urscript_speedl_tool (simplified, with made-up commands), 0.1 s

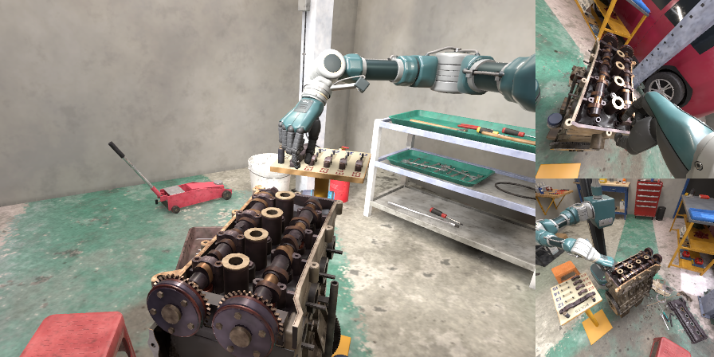R 82 279 805, 0 100 -1, -63 -1 -77, 14, tips 15 27 124, 16 67 125, 7 43 74, -10 40 66, -21 39 59. Base. Camera 1102, 0 37 93, 100 -1 0

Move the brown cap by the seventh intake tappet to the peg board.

speedl(in_tool([-0.072, 0.211, 0.059, 0.04, -0.02, -0.90]), a=5)
rq_move(218)
set_thumb([0.000, 0.000, 0.000])
set_index([0.000, 0.000, 0.000])
set_middle([0.000, 0.000, 0.000])
set_ring([0.000, 0.000, 0.000])
set_little([0.000, 0.000, 0.000])
set_base([0.000, 0.000, 0.00])
